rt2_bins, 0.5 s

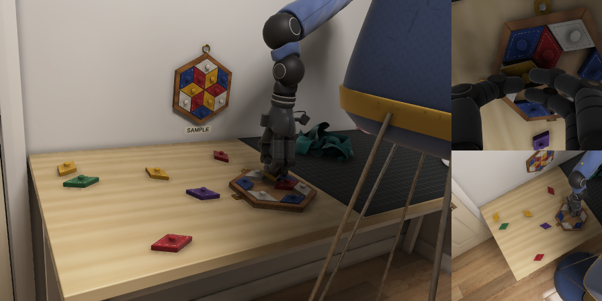R 467 -178 843, 1 0 -100, -88 48 -1, 2, tips 0 -15 158, 15 12 160, -15 8 159. Base. Camera -49 601 1216, 62 -71 -34, -72 -69 12

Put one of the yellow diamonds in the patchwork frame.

0 127 127 117 127 133 114 255 128 128 128 128 128 128 128 128 128 128 128 128
